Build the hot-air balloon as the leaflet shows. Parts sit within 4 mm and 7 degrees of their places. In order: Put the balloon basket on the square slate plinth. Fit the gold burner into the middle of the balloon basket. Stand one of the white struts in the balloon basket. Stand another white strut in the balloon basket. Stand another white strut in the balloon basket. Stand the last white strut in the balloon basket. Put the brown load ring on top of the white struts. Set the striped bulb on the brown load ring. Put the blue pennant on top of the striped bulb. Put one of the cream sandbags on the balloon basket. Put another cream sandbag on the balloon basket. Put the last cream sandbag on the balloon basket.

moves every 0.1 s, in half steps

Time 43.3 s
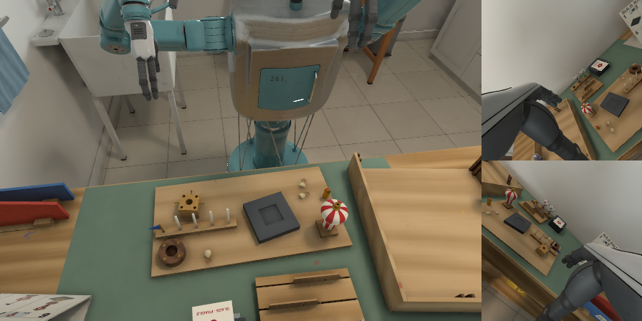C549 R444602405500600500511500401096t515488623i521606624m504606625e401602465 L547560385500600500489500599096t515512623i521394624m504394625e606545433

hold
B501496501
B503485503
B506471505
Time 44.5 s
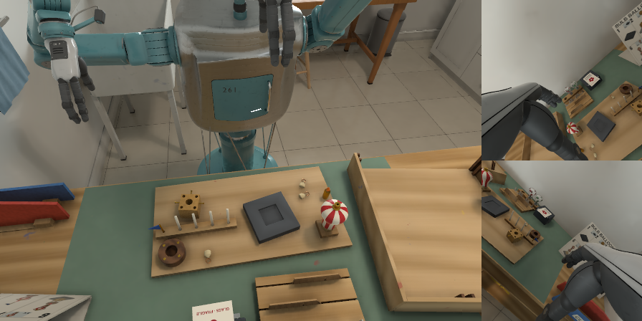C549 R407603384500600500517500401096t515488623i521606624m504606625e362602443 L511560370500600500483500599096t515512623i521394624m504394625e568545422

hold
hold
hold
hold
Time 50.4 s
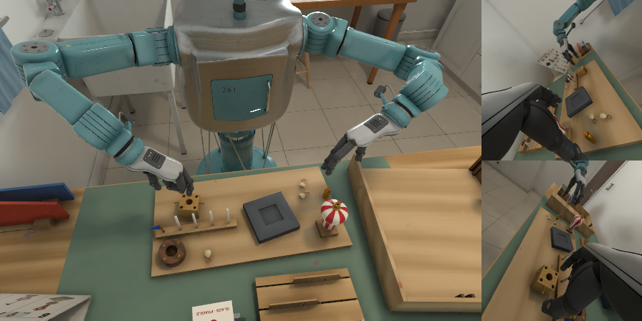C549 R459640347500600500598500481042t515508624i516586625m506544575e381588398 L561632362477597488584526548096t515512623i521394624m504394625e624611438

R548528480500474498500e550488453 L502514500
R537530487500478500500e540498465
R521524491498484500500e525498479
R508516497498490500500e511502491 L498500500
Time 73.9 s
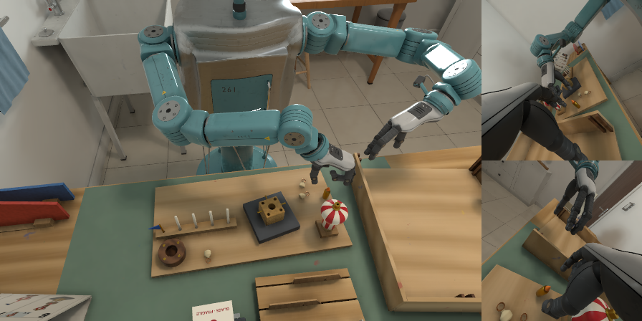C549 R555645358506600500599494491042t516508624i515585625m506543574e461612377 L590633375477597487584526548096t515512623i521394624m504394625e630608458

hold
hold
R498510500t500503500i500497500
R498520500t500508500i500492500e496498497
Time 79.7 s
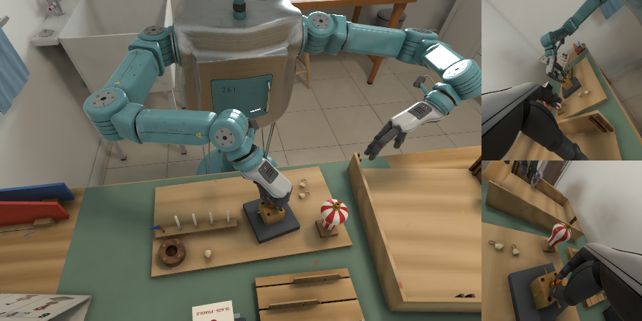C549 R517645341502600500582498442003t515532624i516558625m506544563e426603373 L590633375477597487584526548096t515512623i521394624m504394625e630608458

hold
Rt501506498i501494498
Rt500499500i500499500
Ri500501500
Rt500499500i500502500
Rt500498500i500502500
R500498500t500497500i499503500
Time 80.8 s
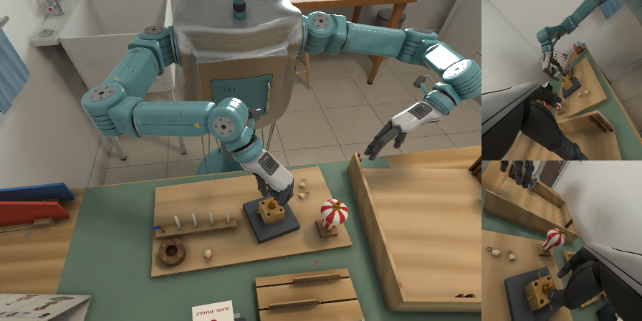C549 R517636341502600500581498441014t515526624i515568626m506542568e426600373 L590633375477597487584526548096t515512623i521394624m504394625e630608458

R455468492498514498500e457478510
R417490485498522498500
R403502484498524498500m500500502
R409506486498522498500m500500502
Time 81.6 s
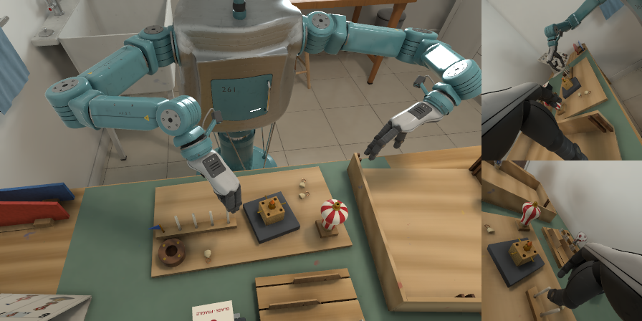C549 R490637336504600496564495423015t515526624i515568626m507543574e404600380 L590633375477597487584526548096t515512623i521394624m504394625e630608458

R498512500
R500504500
hold
hold
R502512500500502500500t500502500i500495500
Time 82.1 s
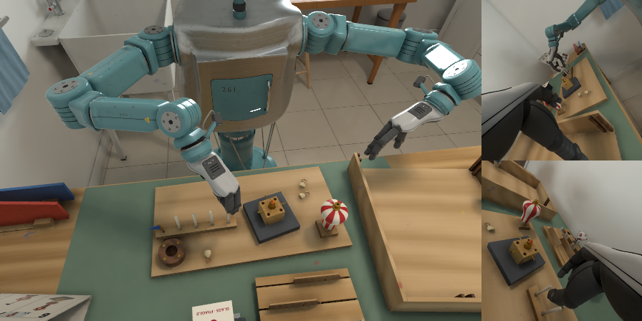C549 R490638336504600496564495423015t515526624i515568626m507543574e404601380 L590633375477597487584526548096t515512623i521394624m504394625e630608458

R500524500t500503500i501495499
R500532500t501514497i502485496m500500498e498508500
R500528500t500503500i500498500m499500500
R500524500t500507498i501492498m500500499
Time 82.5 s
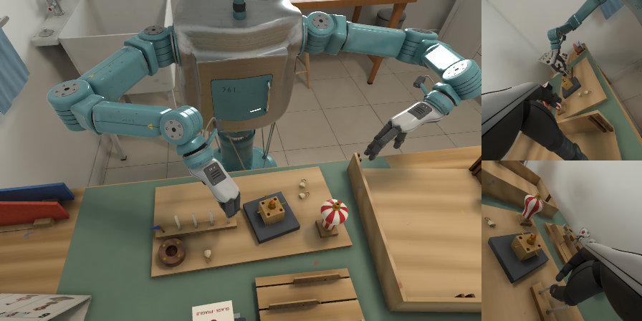C549 R490644336504600496563495423001t516535623i516558624m506543573e404603380 L590633375477597487584526548096t515512623i521394624m504394625e630608458

R500518500t499496501i499505501m500500501
R500512500i499504501
hold
R500500500t500498501
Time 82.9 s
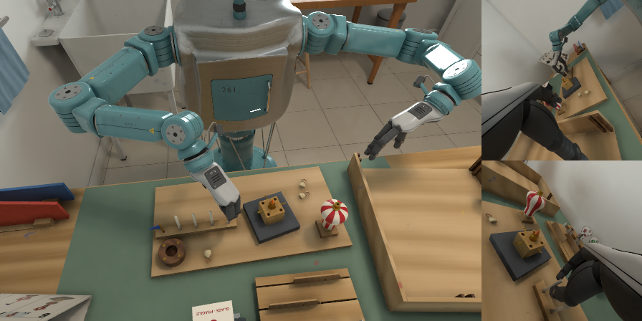C549 R490646336504600496563495423007t515531624i515562625m506543574e404604380 L590633375477597487584526548096t515512623i521394624m504394625e630608458

hold
Rt500502500i500498500
Rt500506500i500495500
Ri501495500
Rt500505500i501495500
Rt500504500i501495500
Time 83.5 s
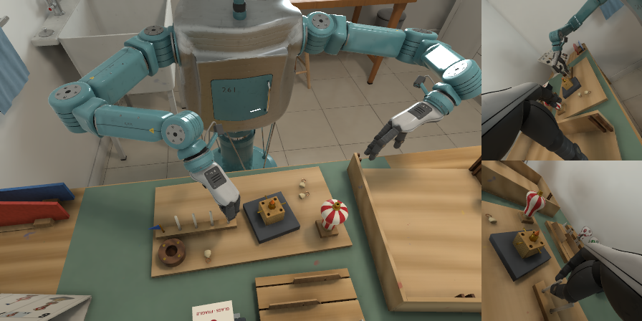C549 R490646336504600496563495423000t515536624i516557626m506543574e404604380 L590633375477597487584526548096t515512623i521394624m504394625e630608458

Rt500504500i500495500
Rt500501500i500498500
Rt501504498i501496498m500500499
R500498500t501507497i501494497m500500497
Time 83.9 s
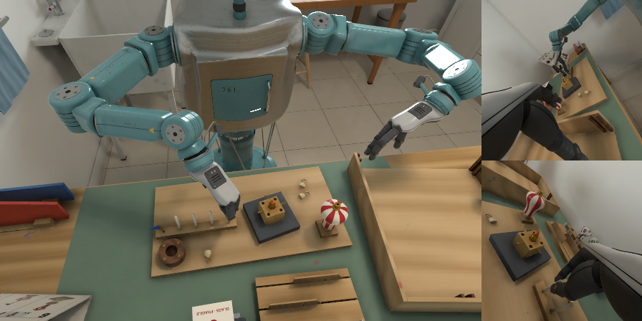C549 R490646336504600496563495423000t515537625i516555626m506543574e404604380 L590633375477597487584526548096t515512623i521394624m504394625e630608458

R500482500
R500464500t500507498i501493498m500500497
R500446500500504500500m500500497
R504432499500508500500m500500497
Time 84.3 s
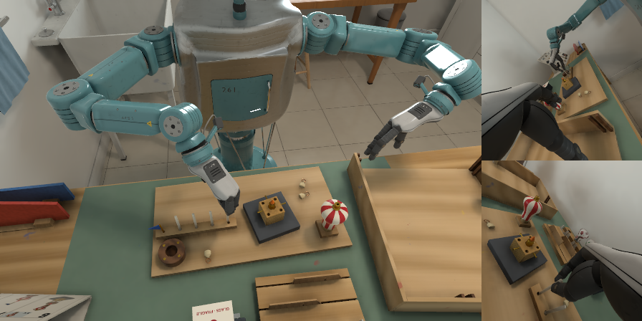C549 R490639336504600496562495422000t515538624i516555625m506543570e404601380 L590633375477597487584526548096t515512623i521394624m504394625e630608458

R523424503500510500500
R545424504500512500500t501507498m500500497e550450483
R571440507500514500500
R588458509498514500500
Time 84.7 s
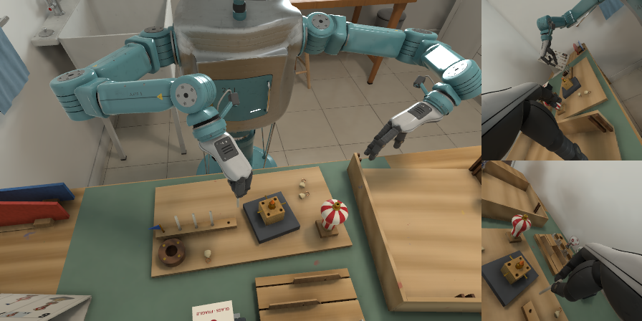C549 R499624337504600496555495417000t515538624i516555626m506544567e414592377 L590633375477597488584526548096t515512623i521394624m504394625e630609458

R596470508498514500500m500501498
R594478508500514500500
R580502508500512500500
R557530507500512500500e558498498
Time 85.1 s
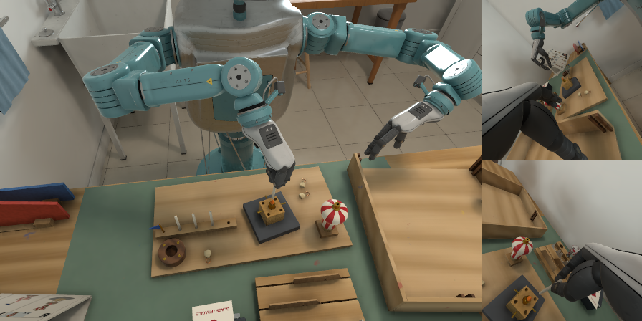C549 R518620339503600496547495412000t515538624i516555626m506545565e434588374 L590633375477597487584526548096t515512623i521394624m504394625e630609458

R531546502498510500500e530512498
R512544500498506498500e510518497
R502534500500504498500
R500520500
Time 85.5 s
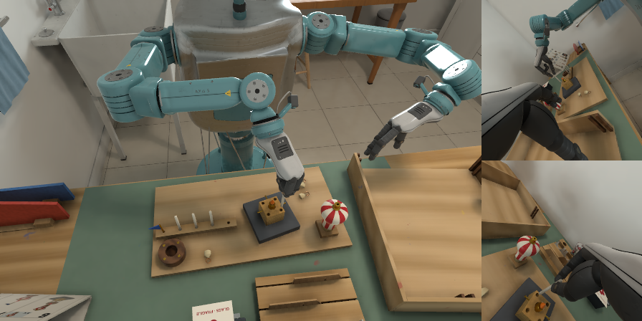C549 R522629339503600495542494409000t515538624i516555626m506545565e438590373 L590633375477597488584526548096t515512623i521394624m504394625e630608458

R500510502
R500504500
hold
hold
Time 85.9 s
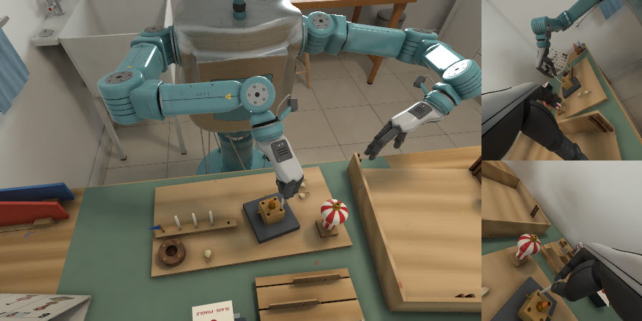C549 R522630339503600495541494409000t515538624i516555626m506545565e438591373 L590633375477597487584526548096t515512623i521394624m504394625e630608458

hold
R498502500498500500500
R498506500496500499500
R498510500
R500510500498500498500
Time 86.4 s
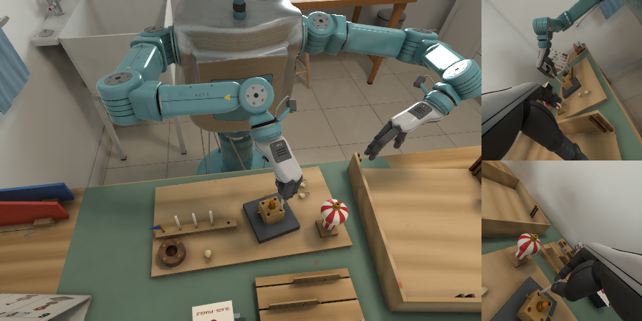C549 R522631339504600493541492409000t515538624i516555626m506545565e437592373 L590633375477597487584526548096t515512623i521394624m504394625e630608458

R500510500
R500512500
R500512500
R500510500
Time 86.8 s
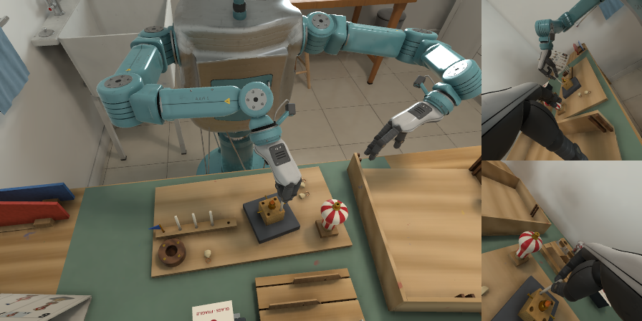C549 R522634339504600492541491409000t515538624i516555626m506545565e437593373 L590633375477597487584526548096t515512623i521394624m504394625e630608458

R500510500
R500510500
R500510500
R500508500
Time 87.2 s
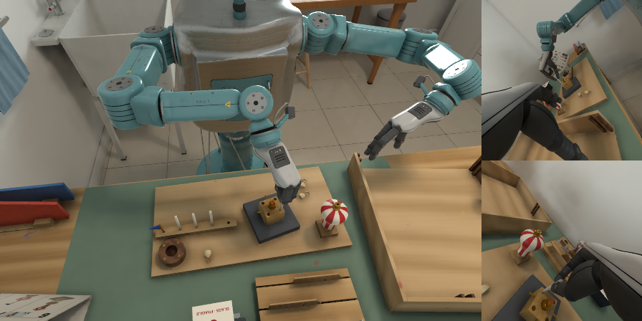C549 R522636339504600492541491409000t515538624i516555626m506545565e437595373 L590633375477597487584526548096t515512623i521394624m504394625e630608458

R500506500
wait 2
Rt501505499i500495498
Rt500502500i500498500
Rt500499500i500501500
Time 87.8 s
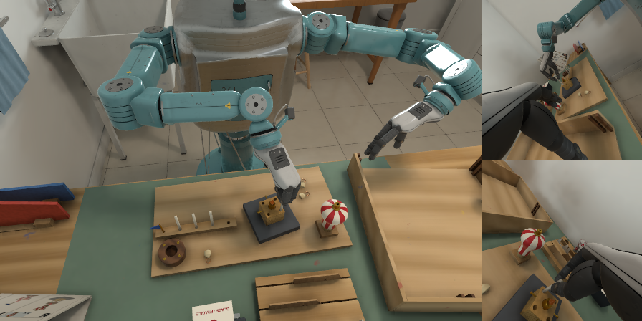C549 R522636339504600492541491409000t515538624i516555626m507545565e437595373 L590633375477597487584526548096t515512623i521394624m504394625e630608458

Ri500501500
Rt500498500i500502500
R500496500t500498500i500503500
R500480500t500494500i499506500m500500502
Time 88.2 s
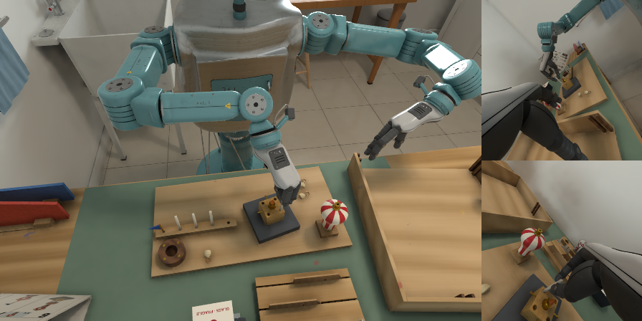C549 R522636339504600492541491409000t515536624i516557626m507545565e437595373 L590633375477597487584526548096t515512623i521394624m504394625e630608458

R498462500t500495500m500501503
R488456500500494500500m500499507
R471460496500486502500
R438484492502476502500m500500503
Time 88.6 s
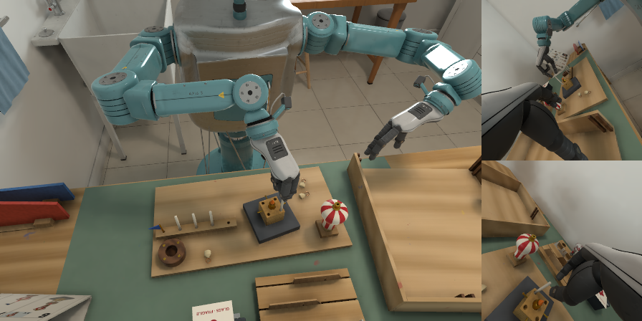C549 R519628339504600493546492411007t515531624i515562626m507544571e434592373 L590633375477597487584526548096t515512623i521394624m504394625e630608458

R408508490502468502500m500500502e395514512
R392522488502466502500m500500502e382522521
R392522488502466502500e391528528
R400520489502466502500m500500502e405528533
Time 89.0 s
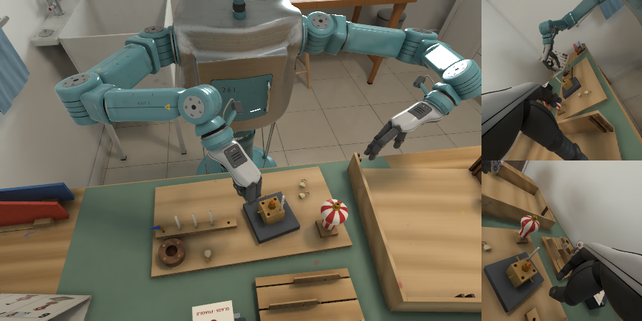C549 R498631337504600495566493425007t515531624i515563626m507544573e411596377 L590633375477597487584526548096t515512623i521394624m504394625e630608458

R408520490502470502500e420522535
R424520492502474502500e439516530
R445520493500480502500
R469520496500486502500
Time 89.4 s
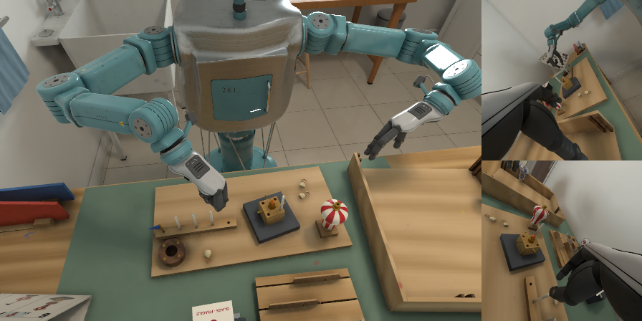C549 R482635335504600496579494439007t515531624i515563626m507544575e397600384 L590633375477597487584526548096t515512623i521394624m504394625e630608458

R488518500500492502500
R496512501
hold
hold
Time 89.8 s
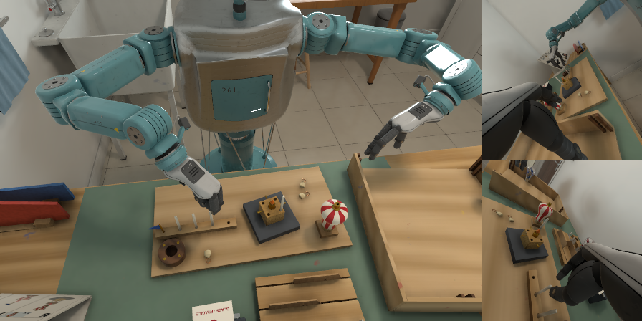C549 R480638335504600497581495442007t515531624i515563626m507544575e396601384 L590633375477597487584526548096t515512623i521394624m504394625e630608458

hold
R502512500502500498500
R502524498
R500530498
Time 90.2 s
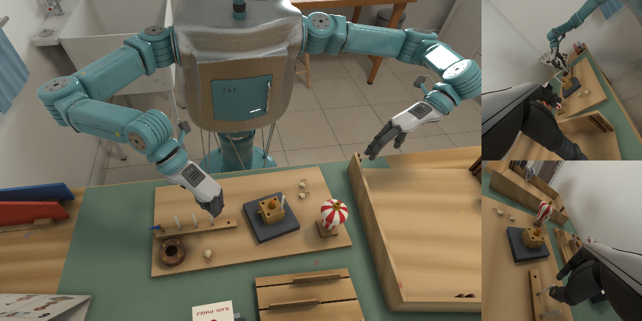C549 R480641335505600497581495442007t515531624i515563626m507544575e396603384 L590633375477597487584526548096t515512623i521394624m504394625e630608458

R500530500
R500526502
R500520500
hold
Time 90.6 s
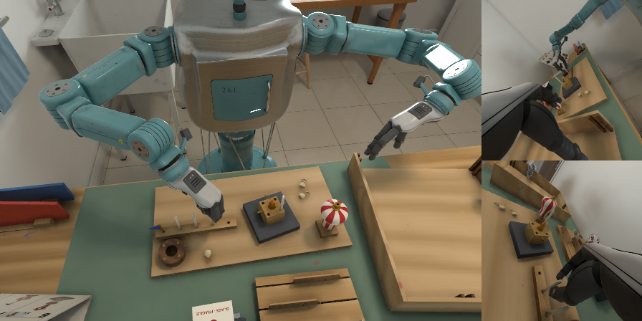C549 R480646335505600497581495442007t515531624i515563626m507544575e395605385 L590633375477597487584526548096t515512623i521394624m504394625e630608458

hold
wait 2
R500500500t501503500i501496500
Rt501505500i501493500
hold
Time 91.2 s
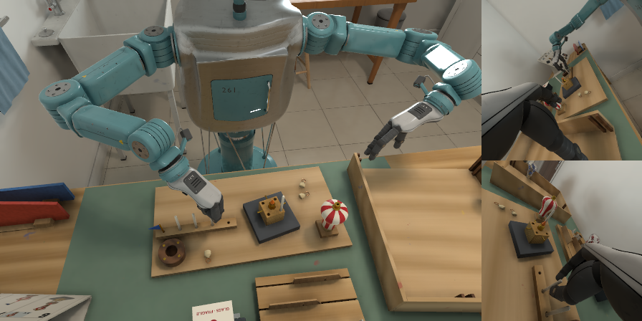C549 R480646335505600497581495442003t515533624i516559626m507544575e395606385 L590633375477597487584526548096t515512623i521394624m504394625e630608458

Rt500505500i501493500
Rt500505500i501494499
Rt500505500
Rt500503499i500495498m500500499
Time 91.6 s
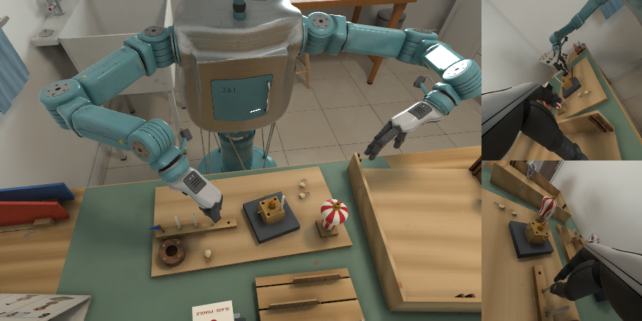C549 R480646335505600497581495442000t515537625i517554626m507544575e395606385 L590633375477597487584526548096t515512623i521394624m504394625e630608458

Rt501507497i501491497m500500497
R500498500
R500480500t501508497m500500497
R504460501m500500497
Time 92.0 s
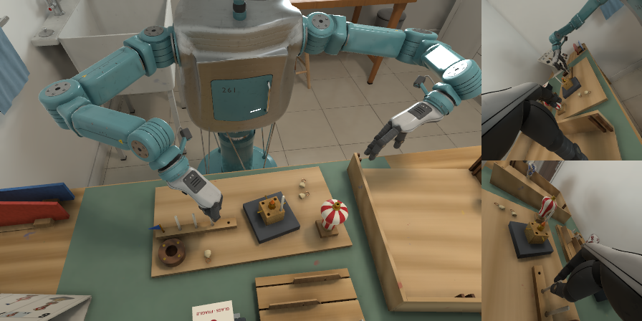C549 R480644335505600497581495442000t515537624i516553626m507544571e395605385 L590633375477597487584526548096t515512623i521394624m504394625e630608458

R525452503500506500500
R551452501500512500500m500500497
R579458502500518500500e564466467
R597464503500520500500m500500497e584464463
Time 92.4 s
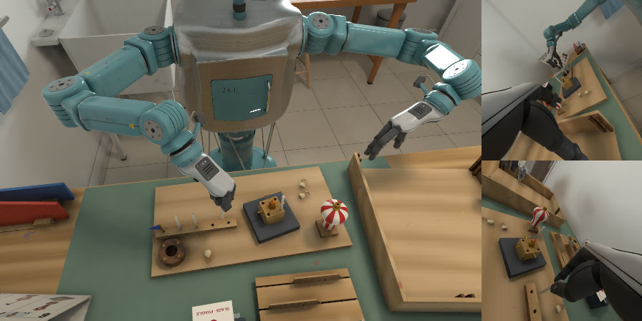C549 R490635335505600497576495435000t515537624i516553626m507544568e403599380 L590633375477597487584526548096t515512623i521394624m504394625e630608458

R601468505498520500500e592470466
R594472506498518500500m500500497e587472474
R577478504500514500500
R559488504500512500500
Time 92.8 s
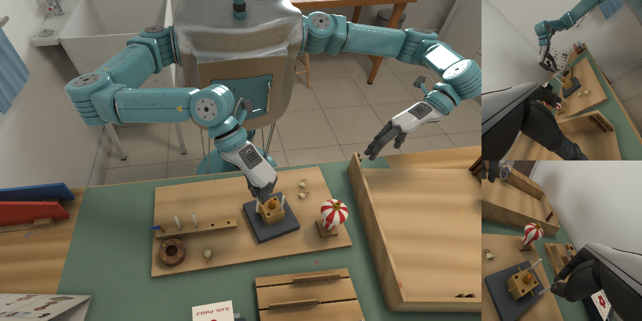C549 R510629336504600496567495426000t515537624i516553626m507544565e422593374 L590633375477597487584526548096t515512623i521394624m504394625e630608458

R536502501498508500500
R516512500498504500500
R504512499500502498500
hold
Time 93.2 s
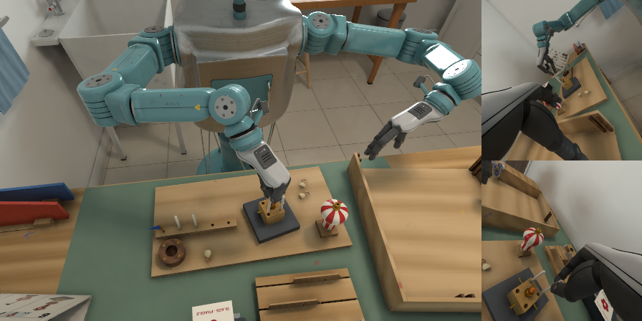C549 R515630336503600496564495423000t515537624i516553626m507544564e427594374 L590633375477597487584526548096t515512623i521394624m504394625e630608458

hold
hold
R498502500498500500500
R498504500496500499500
R500508500
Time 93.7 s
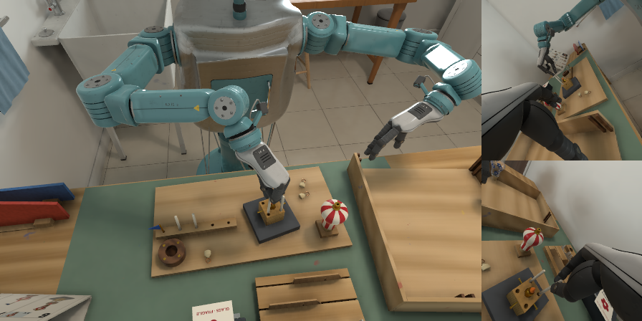C549 R515630336504600494564493423000t515537624i516553626m507544564e426594374 L590633375477597487584526548096t515512623i521394624m504394625e630608458

R500510500
R502510500
R500510500
R500510500
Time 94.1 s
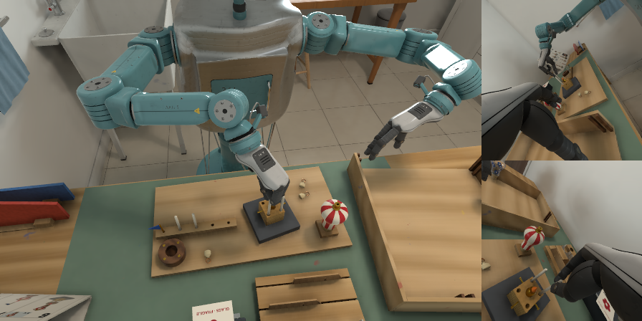C549 R515632336505600494564492423000t515537624i516553626m507544564e426595374 L590633375477597487584526548096t515512623i521394624m504394625e630608458

R500512500
R500512500
R500510500
R500510500
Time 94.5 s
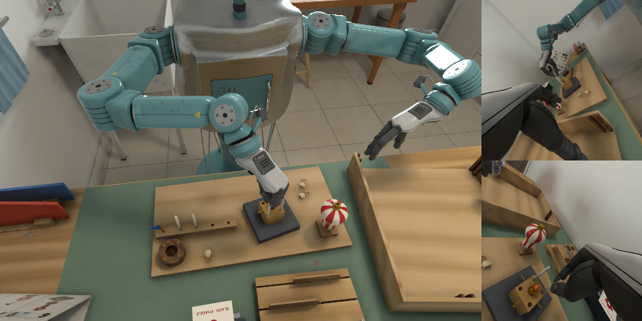C549 R515635336505600494564492423000t515537624i516553626m507544564e426597373 L590633375477597487584526548096t515512623i521394624m504394625e630608458

R500510500
R500508500
hold
hold
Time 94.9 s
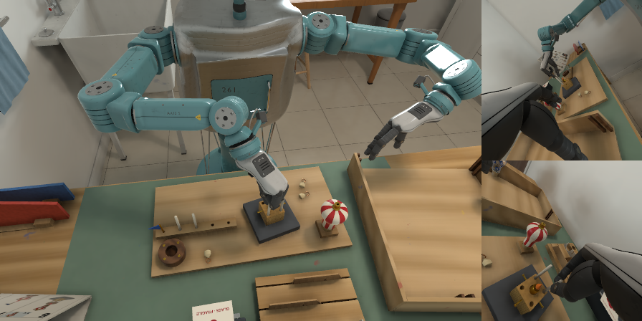C549 R515636336505600494564492423000t515537624i516553626m507544564e426597373 L590633375477597487584526548096t515512623i521394624m504394625e630608458

hold
Rt500504499i500496499
Rt500501500i500499500
Rt500499500i500501500
Rt500498500i500501500
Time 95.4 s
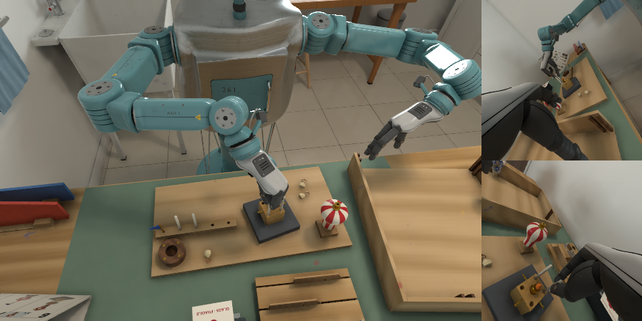C549 R515636336505600494564492423000t515536625i516555626m507544564e426597373 L590633375477597487584526548096t515512623i521394624m504394625e630608458

Rt500498500i500502500
R500496500t500497500i499503500
R500478500t500494500i499508499m500499503
R498462500t500496500m500500505
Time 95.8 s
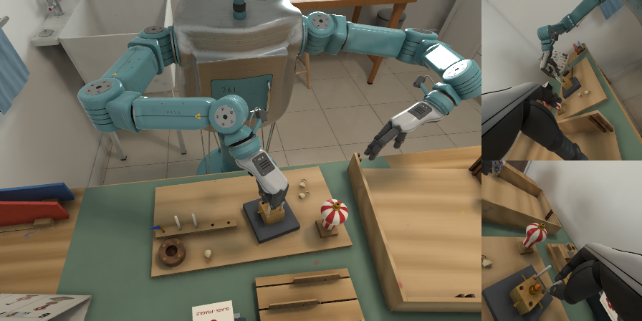C549 R515634336505600494564492423003t515532624i516558626m507544565e426597373 L590633375477597487584526548096t515512623i521394624m504394625e630608458

R486456500500494500500t500498500m500500504
R467462498500486500500i500502500e467480508
R433486495500476500500m500500502
R402508493502468502500
